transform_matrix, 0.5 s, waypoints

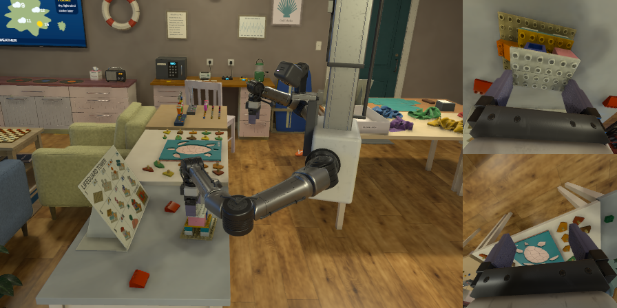R 421 -419 292, 0 0 -100, 0 100 0, 94. L 517 288 108, -1 0 -100, -16 99 0, 89. Base. Camera 65 1511 832, 22 -91 -36, -97 -25 2
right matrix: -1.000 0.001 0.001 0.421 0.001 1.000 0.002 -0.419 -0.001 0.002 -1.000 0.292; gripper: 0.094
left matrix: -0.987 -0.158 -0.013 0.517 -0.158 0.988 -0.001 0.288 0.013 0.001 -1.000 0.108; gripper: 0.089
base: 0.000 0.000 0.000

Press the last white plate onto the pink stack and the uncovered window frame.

right matrix: -1.000 0.001 0.001 0.420 0.001 1.000 0.001 -0.419 -0.001 0.001 -1.000 0.292
left matrix: -0.987 -0.158 -0.014 0.517 -0.158 0.988 0.000 0.288 0.014 0.002 -1.000 0.108; gripper: 0.094
